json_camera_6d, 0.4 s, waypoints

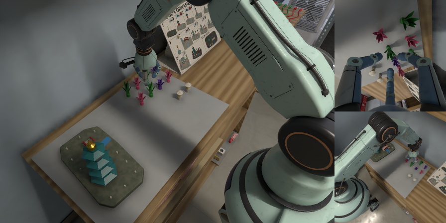R -84 -143 957, 0 54 84, 6 -84 54, 41, tips 0 -29 146, 25 14 146, -25 15 146. Base. Camera 1516, 0 -66 -75
{"arm": {"position": [-0.084, -0.143, 0.957], "rotation": [-0.998, -0.047, 0.029, 0.055, -0.839, 0.542], "gripper": 0.041, "thumb": [0.000, -0.029, 0.146], "index": [0.025, 0.014, 0.146], "middle": [-0.025, 0.015, 0.146]}, "base": [0.000, 0.000, 0.000]}

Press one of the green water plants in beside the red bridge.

{"arm": {"position": [-0.076, -0.145, 0.976], "rotation": [-0.999, -0.027, 0.020, 0.033, -0.843, 0.537], "gripper": 0.042, "thumb": [0.000, -0.029, 0.146], "index": [0.025, 0.015, 0.146], "middle": [-0.025, 0.015, 0.146]}, "base": [0.000, 0.000, 0.000]}
